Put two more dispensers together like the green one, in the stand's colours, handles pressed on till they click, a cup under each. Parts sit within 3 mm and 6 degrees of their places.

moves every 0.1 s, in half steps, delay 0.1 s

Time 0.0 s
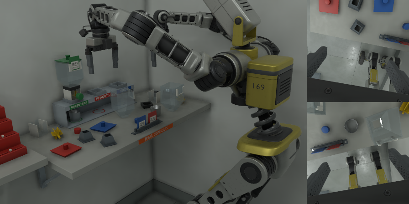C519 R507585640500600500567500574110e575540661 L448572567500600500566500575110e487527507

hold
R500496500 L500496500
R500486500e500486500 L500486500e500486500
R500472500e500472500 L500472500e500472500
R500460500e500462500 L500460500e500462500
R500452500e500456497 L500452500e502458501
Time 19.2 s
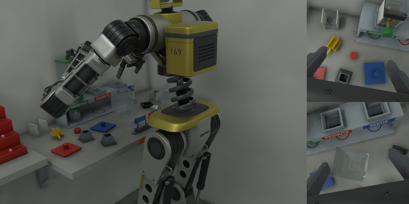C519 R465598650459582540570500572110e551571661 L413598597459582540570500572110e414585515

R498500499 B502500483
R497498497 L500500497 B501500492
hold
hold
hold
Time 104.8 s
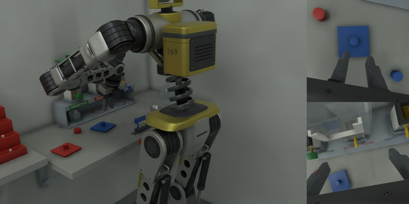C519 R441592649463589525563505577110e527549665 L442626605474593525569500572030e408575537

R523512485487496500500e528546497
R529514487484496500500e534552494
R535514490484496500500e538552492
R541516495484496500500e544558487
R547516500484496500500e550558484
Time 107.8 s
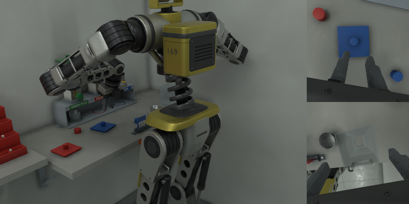C519 R520607659486599510558500581110e595574638 L442625605474593525569500572030e408574537

R491570508502500501500
R489572507
R491564505
R493550505
R495534503
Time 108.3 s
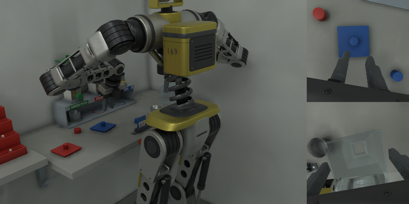C519 R518625661486598510558500581110e594579634 L442626605474593525569500572030e408575537

R497516500
hold
R500500500
R500500500500500500475
hold
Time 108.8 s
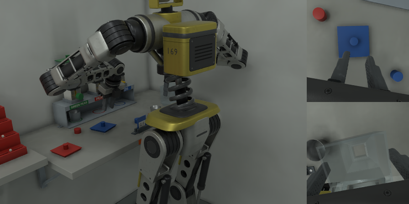C519 R518627661486598510558500581092e594580634 L442626605474593525569500572030e408575537

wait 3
R500500500500500500494
hold
hold
R500482500
R496464502
R481442508
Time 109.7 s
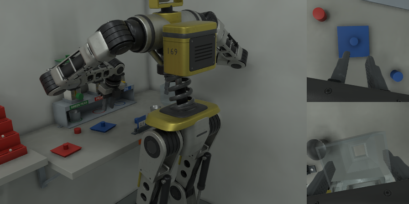C519 R517623661486598510558500581090e594579635 L442626605474593525569500572030e408575537

R461426512
R439424520500502500500
R422430526500504500500
R412430528500504500500e394490568
R409426529e405456574
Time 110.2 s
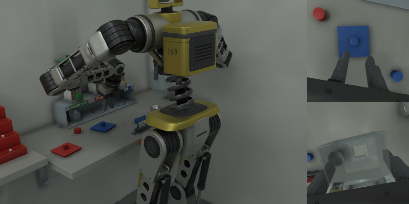C519 R500604666487599510560500580090e572579650 L442626605474593525569500572030e408575537

R409426531502502501500e413436571
R409426531500504503500e416428561
R408426530500504503500e417420551
R408424530502504501500e416414539
R409424531502504501500e419408529
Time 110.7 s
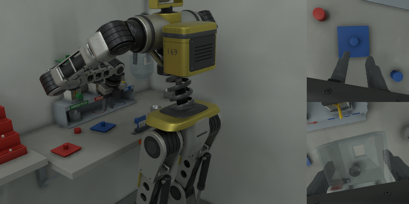C519 R475584674488599511563499578090e548559666 L442625605474593525569500572030e408575538

R408428533e424408517
R408444543500502503500e415426502
R406464554500504503500e412450487
R414496557
R432520551
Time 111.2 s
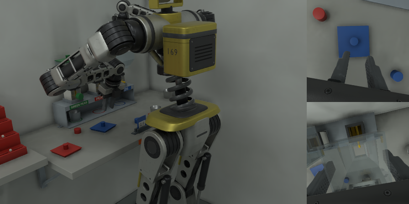C519 R450573687487599510565500576090e524542665 L442625605474593525569500572030e408575538

R461534535
R484534516
R497524503502500501500
hold
hold
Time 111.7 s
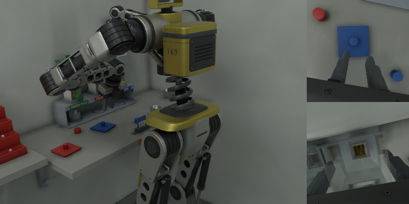C519 R445579691487598512565500576090e518543663 L442626605474593525569500572030e408575538

hold
R500506500
R500512500
R500514500
R499516502
R499514502
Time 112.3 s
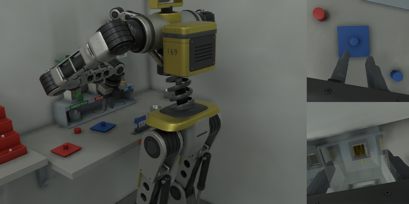C519 R445582691487598511565500576090e519545663 L442626605474593525569500572030e408575537

R500512500
hold
hold
R500506500
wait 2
R500496500
R500486500
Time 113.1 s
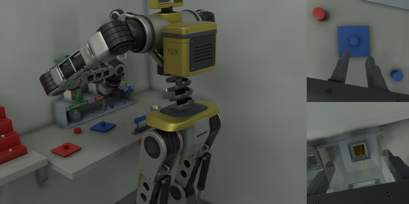C519 R445583692487598512565500576090e519545663 L442626605474593525569500572030e408575537

R500476500
R500474500
R500484500
hold
hold
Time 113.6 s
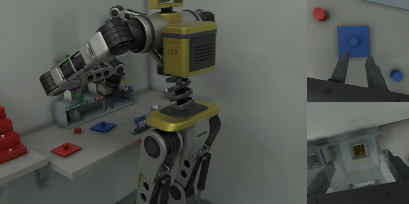C519 R445579692487598511565500576090e518543663 L442626605474593525569500572030e408575537

R501504498
R501510498
R500514500
R500514500
R500512500
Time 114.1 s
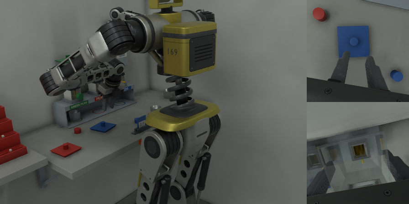C519 R445582691487598511565500576090e518545663 L442626605474593525569500572030e408575537

R500508500
R500504500
hold
hold
R500500500501500498520 L512498502500512500534
